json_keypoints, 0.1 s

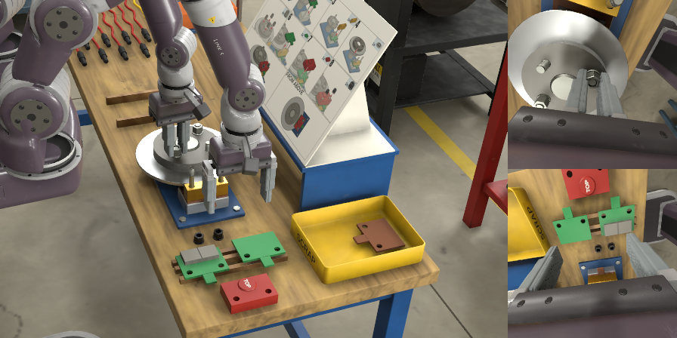R 373 -279 161, 0 0 -100, -100 5 0, 94. L 352 -18 103, 0 1 -100, -100 -5 0, 18. Base. Camera -112 -1325 1070, 35 72 -59, 91 -40 6
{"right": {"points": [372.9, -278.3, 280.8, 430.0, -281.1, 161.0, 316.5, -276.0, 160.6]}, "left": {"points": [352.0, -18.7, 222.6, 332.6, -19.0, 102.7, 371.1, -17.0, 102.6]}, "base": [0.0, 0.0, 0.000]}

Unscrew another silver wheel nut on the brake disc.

{"right": {"points": [372.9, -278.7, 280.7, 430.0, -281.4, 160.9, 316.5, -276.3, 160.5]}, "left": {"points": [351.0, -19.9, 222.9, 342.6, -24.3, 102.8, 360.4, -14.2, 102.9]}, "base": [-0.1, 0.0, 0.000]}
